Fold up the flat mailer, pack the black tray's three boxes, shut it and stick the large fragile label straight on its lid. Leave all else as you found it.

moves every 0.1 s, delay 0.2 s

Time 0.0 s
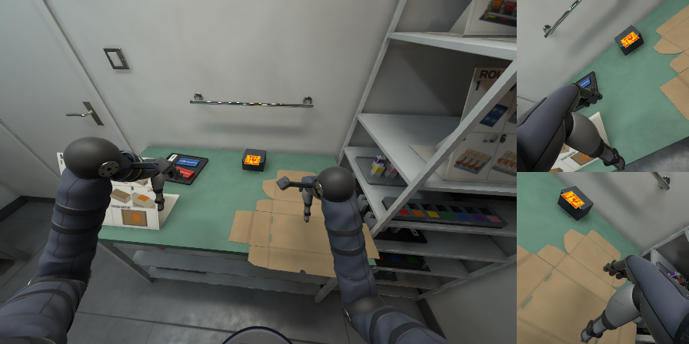C541 R537611341500600500509500600096t515488623i521606624m504606625r487607622l472604602e561625274 L436592338500600500491500400096t515512623i521394624m504394625r487393622l472396602e394605282 E505542

hold
B495500499
B484500498
R500499498 B473500496
B471500495
B481500496
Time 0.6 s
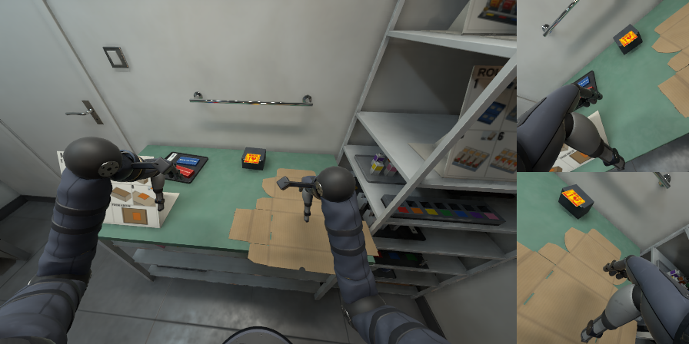C542 R537611340500600499509501600096t515488623i521606624m504606625r487607622l472604602e561624274 L436593337500600499491499400096t515512623i521394624m504394625r487393622l472396602e394605282 E505542

hold
hold
hold
hold
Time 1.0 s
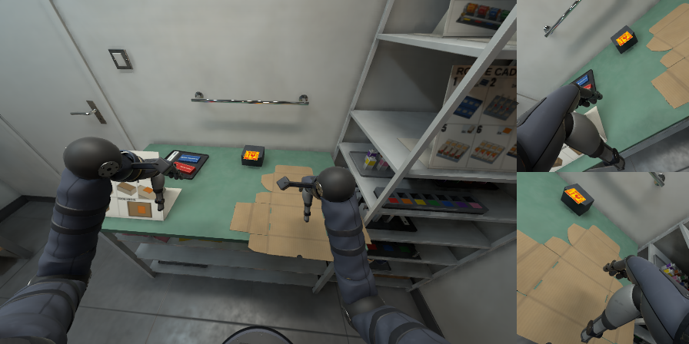C541 R537611341500600500509500600096t515488623i521606624m504606625r487607622l472604602e561625274 L436593338500600500491500400096t515512623i521394624m504394625r487393622l472396602e394605282 E505542

hold
hold
hold
R504503503499500499500 L504504505e499499500
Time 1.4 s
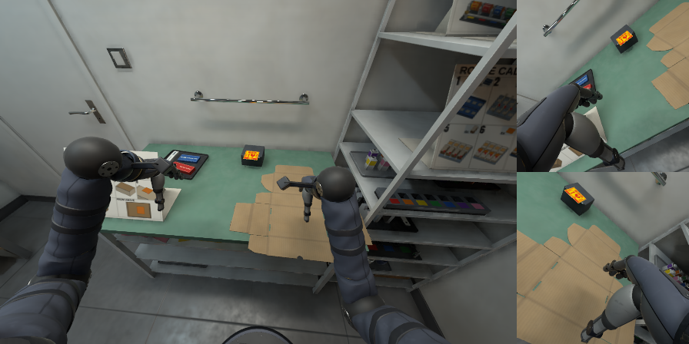C541 R537610341500600500509500600096t515488623i521606624m504606625r487607622l472604602e561625275 L436592338500600500491500400096t515512623i521394624m504394625r487393622l472396602e394606283 E505542

R526513507499500495500e537496498 L524519513499500500500e495492503
R549524511498500490500e562493493 L545537523498501500500e496488510
R561529514497501489500e556493488 L556545528e513499517
R560530515496501490500 L555546529499500500500
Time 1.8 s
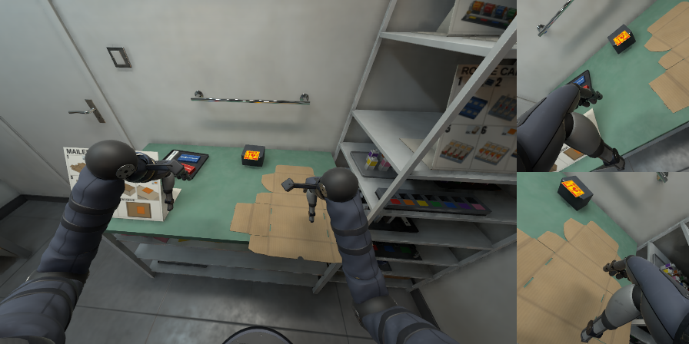C541 R548616343508600498509501600096t515488623i521606624m504606625r487607622l472604602e575623273 L446601343500600498491498400096t515512623i521394624m504394625r487393622l472396602e393603284 E505542

R554529514497500490500 L551544527499501500500
R549527512498500489500 L546542525499501500500
R545526511498500490500 L543540523499500500500
R542526510498500492500 L541539521499500499500
